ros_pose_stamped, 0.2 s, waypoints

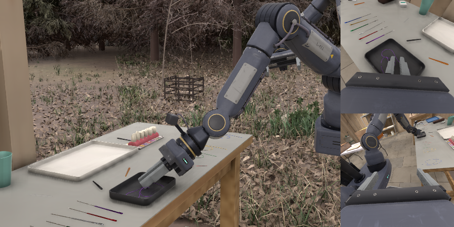R 352 -52 1019, -38 86 -35, 92 32 -22, 110. L 385 781 825, 54 61 -58, 76 -66 0, 14. Camera -216 1520 1197, 56 -80 -21, -82 -57 -2
right_pose: {position: {x: 0.3518, y: -0.0518, z: 1.0190}, orientation: {x: -0.527, y: -0.630, z: -0.253, w: 0.511}}
right_gripper: {position: 0.1100}
left_pose: {position: {x: 0.3852, y: 0.7809, z: 0.8246}, orientation: {x: -0.808, y: -0.369, z: -0.419, w: 0.189}}
left_gripper: {position: 0.0136}

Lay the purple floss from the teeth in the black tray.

right_pose: {position: {x: 0.3516, y: -0.0518, z: 1.0191}, orientation: {x: -0.527, y: -0.630, z: -0.254, w: 0.511}}
left_pose: {position: {x: 0.3832, y: 0.7771, z: 0.8453}, orientation: {x: -0.808, y: -0.369, z: -0.418, w: 0.189}}
left_gripper: {position: 0.0366}
